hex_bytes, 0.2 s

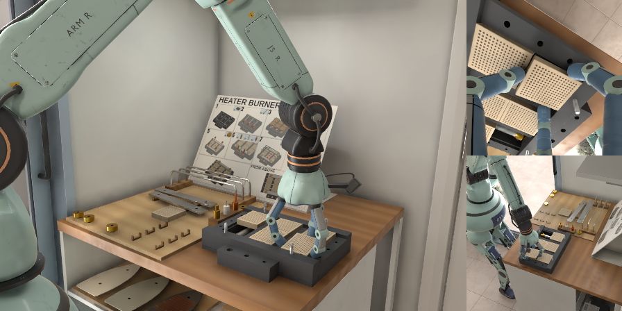R 140 351 764, 5 100 8, -60 10 -79, 60, tips 0 -35 146, 35 19 147, -35 19 146. Base. Camera 405, 0 24 97, 100 -2 0

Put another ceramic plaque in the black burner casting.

8008008008008008008808007F2800800800800800800800800800800
